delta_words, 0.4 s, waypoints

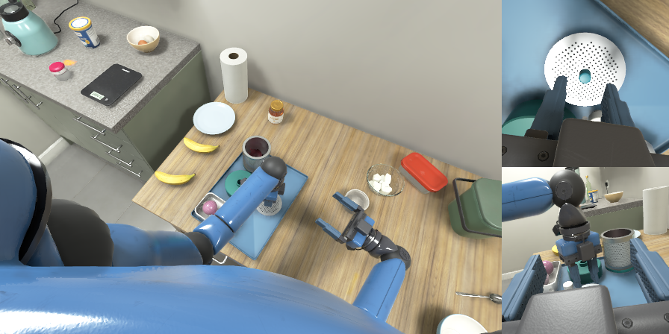R 236 704 254, -78 -13 61, 62 -1 78, 94. L 68 853 352, 0 100 0, -17 0 -99, 40. Base. Camera 917, 0 87 49, 100 0 0

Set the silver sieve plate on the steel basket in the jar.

R right 0 L down 34 tipaway 0 B500500500
